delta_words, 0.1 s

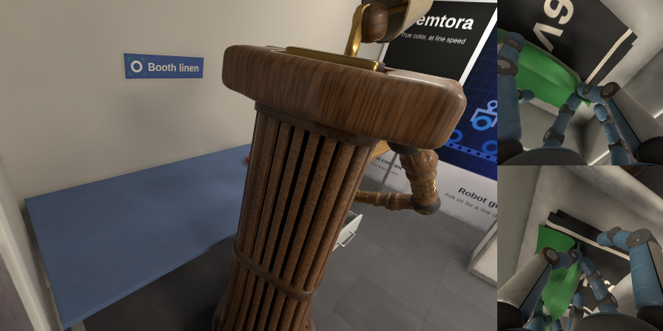R 556 987 1161, -5 100 5, -42 -7 90, 0, tips 0 -9 178, 50 0 179, 1 11 177, -129 0 171. L 684 974 1308, -5 100 6, -57 -8 82, 0, tips 0 8 177, 116 0 177, -1 -12 178, -50 0 179. Base. Camera 1703, 7 47 88, 99 -14 0

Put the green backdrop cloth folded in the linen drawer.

R left 3 down 6 away 5 tipaway 1t500512493i500500500m499487492r500500500 L left 6 down 9 away 6 tipaway 1t500489493i500500500m501514491r500500500 B500500500
